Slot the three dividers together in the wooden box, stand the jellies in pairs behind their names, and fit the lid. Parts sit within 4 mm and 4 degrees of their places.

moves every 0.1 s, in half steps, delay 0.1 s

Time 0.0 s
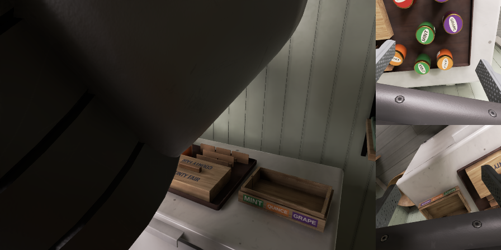C520 R497530357500600500440500580110e547449321 L448545471500600500440500580110e393451453

hold
R500494500 L500494500
R500482500e500482500 L500482500e500482500
R500464500e500464500 L500464500e500464500
R500448497e500448500 L500446500e500448500
R500440497e499444496 L499438499e499444496
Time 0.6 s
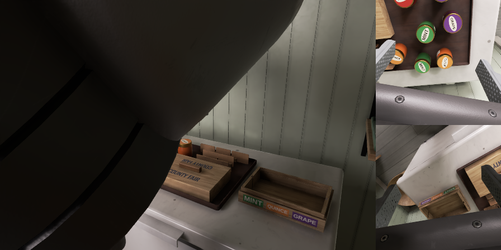C520 R498527358500600500440500580110e546446320 L448541471500600500440500580110e392448453

R500442497e499446496 L499442499e499446496
R500450500e499452499 L499450499e499452499
R500454500e500454500 L501454499e501454501
R501458501e500456503 L500458500e501456501
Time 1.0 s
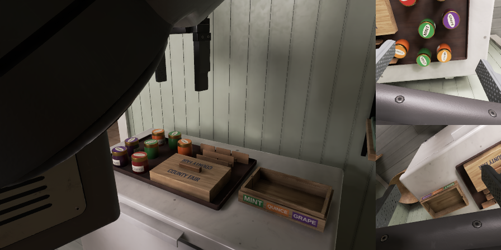C520 R497516357500600500440500580110e546436320 L448531471500600500440500580110e392438453

R500468500e503462506 L500468500e503460506
R500484500
hold
R500500500
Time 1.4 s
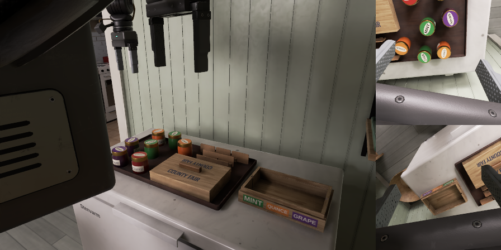C520 R497510357500600500440500580110e546429321 L448524471500600500440500580110e393430453

hold
hold
hold
B500500495
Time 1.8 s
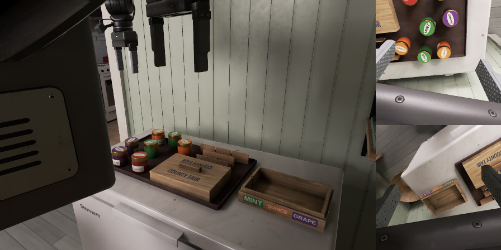C520 R497510357500600500440500580110e546429321 L448525471500600500440500580110e392431453

B500500484
B500500468
L506498497 B500500453
R504500496 L509498497 B500500441
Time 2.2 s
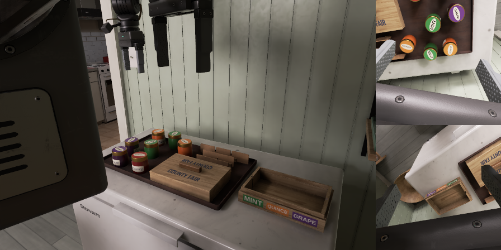C520 R499510354500600500444501583110e547429316 L456525470501600500444500583110e398431455

R506500494 B500500432
L503498497 B500500425
L500498497 B500500422
B500500422
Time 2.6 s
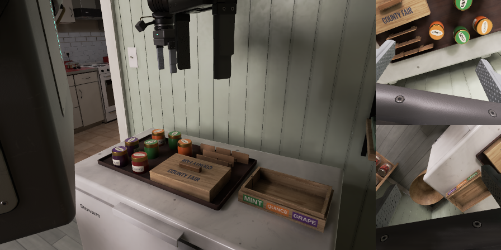C520 R507510339500600500461500592110e545429295 L488525462500600500461500592110e425431458

B500500426
B500500433
B500500442
B500500454
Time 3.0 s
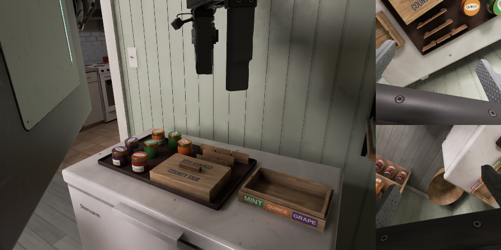C520 R511510323500600500481500598110e539429271 L517524447500600500481500598110e456430457

L497500503 B500500469
B500500485
R497500506 L494500506
hold
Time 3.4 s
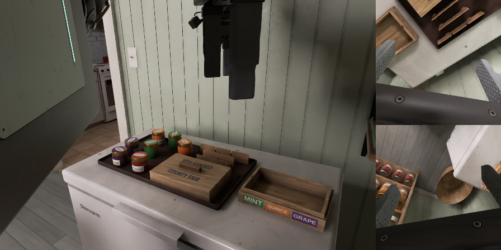C520 R511510317500600500489500599110e534429261 L527524440500600500489500599110e470430453

hold
hold
hold
hold
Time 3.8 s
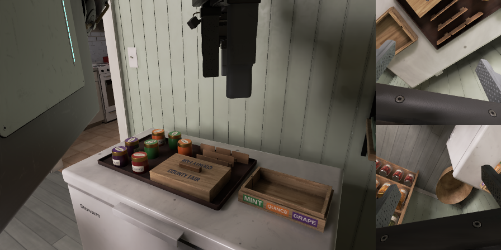C520 R511510318500600500489500599110e534429261 L526525441500600500489500599110e470431454

L499500501
L497498508
L495496518500498497500
L492494530501498496500
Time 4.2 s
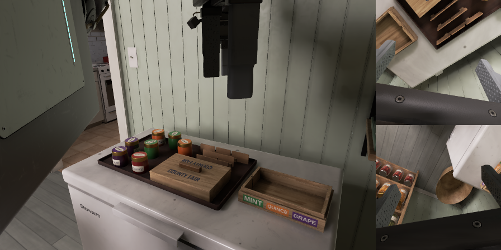C520 R511510318500600500489500599110e534429261 L526524441500600500489500599110e469431454

L488492539502496493500e464502512
L482492551502496493500e457502513
L478492560502494490500e447504517
L472494569502494490500e440512522
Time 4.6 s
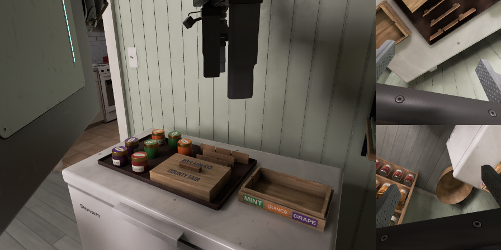C520 R511510318500600500489500599110e534430261 L524523449505600501486500599110e463431456

L466498574502494490500e434518524
L460504577502494490500e430526526
L455512577500494489500e426534527
L453520573499496490500
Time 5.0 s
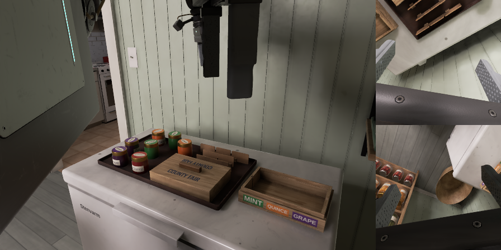C520 R511510318500600500489500599110e534429261 L517523463511599501482501598110e451434461

L452532568499498490500
L454542561497500491500
L455554554496504490500
L461564543495506491500e449574525
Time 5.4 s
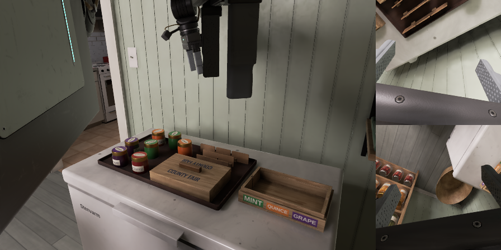C520 R511510318500600500489500599110e534429261 L508529476518598499482504598110e438444466

L468572531494510494500e460582525
L480580517493512496500e473586524
L489584505494516497500e484588521
L500586494496520496500e495588518
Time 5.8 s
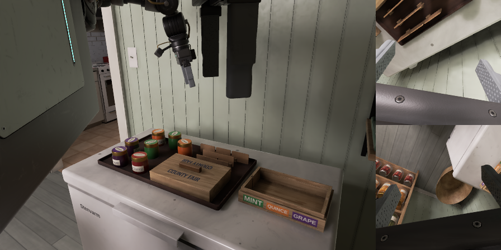C520 R511510318500600500489500599110e534429261 L503543481522597494488509599110e430458470

L512584486496526496500e507584516
L522580479497528497500e524578513
L529574472499530499500e534572512
L537566470501532499500e541562508
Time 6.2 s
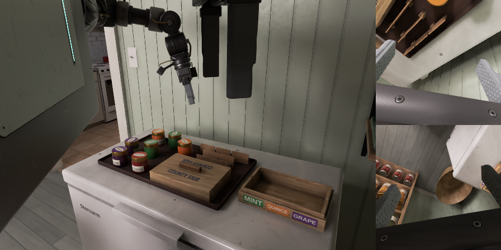C520 R511510318500600500489500599110e534429261 L505559479523597487505512599110e431474473

L542556468503532497500
L543548470504534499500
L544538471506532497500e549540502
L544530477507532499500e551532501
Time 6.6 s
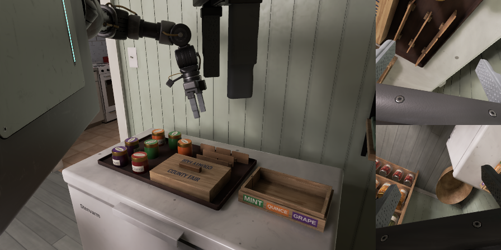C520 R511510318500600500489500599110e534429261 L513569473521597484526510596110e439485475

L543522478507530499500e550514500
L540516484508528500500e548504498
L536508485510524499500
L531506489510522499500
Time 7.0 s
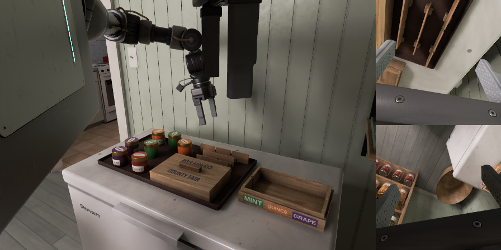C520 R511510318500600500489500599110e534429261 L521573469519597485544505589110e448489474

L524504491507518499500
L518502496506514500500e526498498
L514500497504510501500
L510498499503506500500
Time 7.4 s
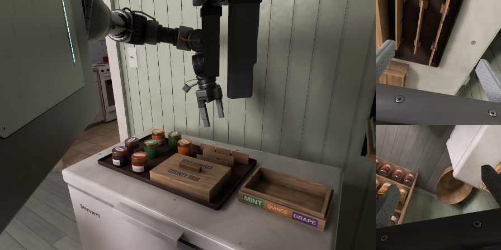C520 R511510318500600500489500599110e534429261 L525574468517598488554501584110e454490474

L504500499
hold
hold
L500500500500500500460
L500500500500500500460
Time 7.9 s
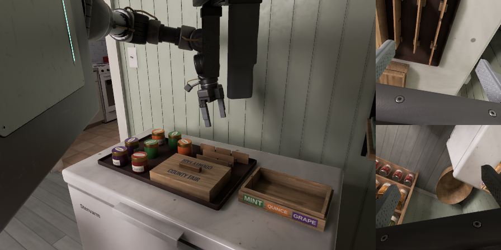C520 R511510318500600500489500599110e534429261 L526574468517598488556500583110e456489473

L500500500500500500460
L499498499500500500460
L499498499500500500460
L499498499500500500460
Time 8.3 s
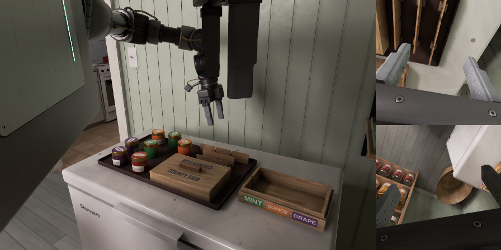C520 R511510318500600500489500599110e534429261 L526574468517598488556500583066e456489473

L500500500500500500465
hold
hold
hold
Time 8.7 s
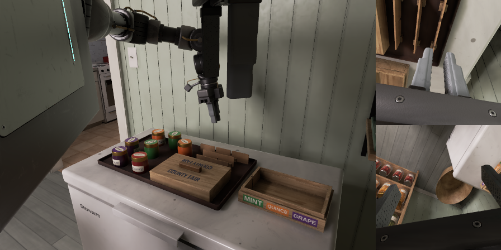C520 R511510318500600500489500599110e534429261 L526574468517598488556500583016e456489473

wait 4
L501502499
L510522493
L521550485
L530582477
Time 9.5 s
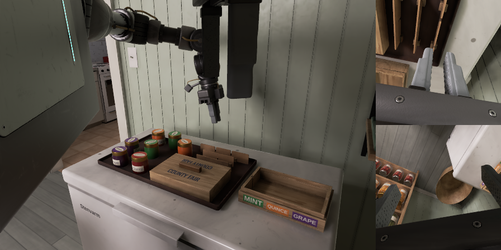C520 R511510318500600500489500599110e534429261 L527575467517598488556500583016e457490473

L537602475501500499500
L529606481
L514596489e538540485
L503576497
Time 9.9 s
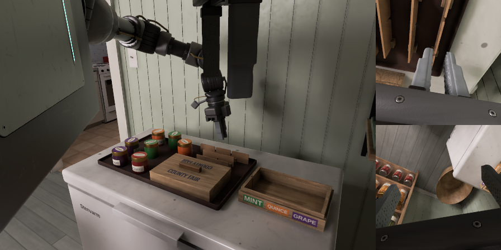C520 R511510318500600500489500599110e534429261 L533592463517598488556500583016e465497471

L499556499
L499530499
hold
hold
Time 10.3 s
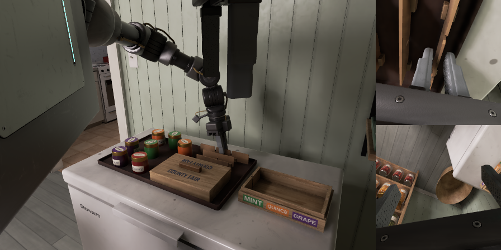C520 R511510318500600500489500599110e534429261 L533604463517598488556500583016e469502469

L500500500500500500484
hold
hold
hold
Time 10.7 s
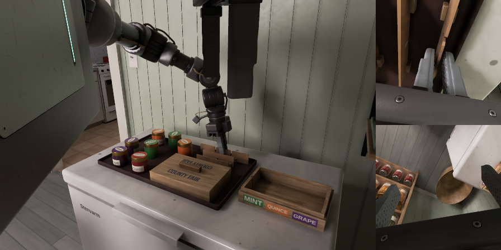C520 R511510318500600500489500599110e534429261 L533604463518598489556500583005e469502469

hold
hold
L500476500
L500450500
L501416499
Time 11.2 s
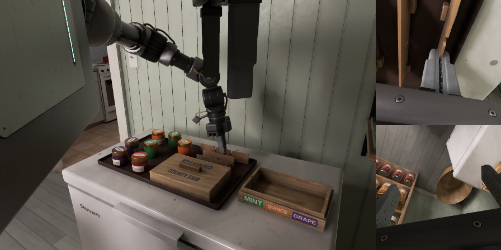C520 R511510318500600500489500599110e534429261 L533604463517598488556500583002e469502469

L501400496
L510394479500502500500
L521402458
L538428430
